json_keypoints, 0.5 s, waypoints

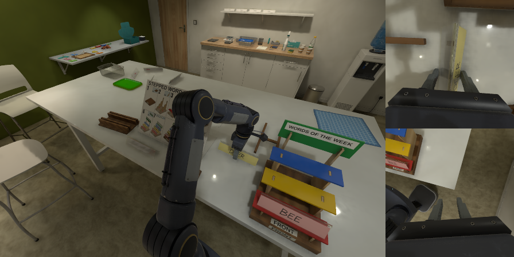R 447 -389 338, 23 20 -95, 65 -76 0, 34. L 528 336 12, 0 0 -100, -95 -30 0, 55. Base. Head 51 40. Camera 26 66 616, 48 60 -65, 78 -62 0
{"right": {"points": [418.9, -412.4, 451.8, 429.0, -367.9, 337.6, 464.2, -409.2, 337.5]}, "left": {"points": [527.9, 335.6, 132.0, 492.0, 324.2, 12.0, 563.7, 347.0, 12.0]}, "base": [0.0, 0.0, 0.000], "head": [0.896, 0.702]}

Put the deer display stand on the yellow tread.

{"right": {"points": [419.4, -412.1, 451.8, 429.5, -367.6, 337.6, 464.7, -408.8, 337.5]}, "left": {"points": [523.0, 333.4, 164.7, 488.5, 322.7, 44.8, 557.0, 344.4, 44.6]}}
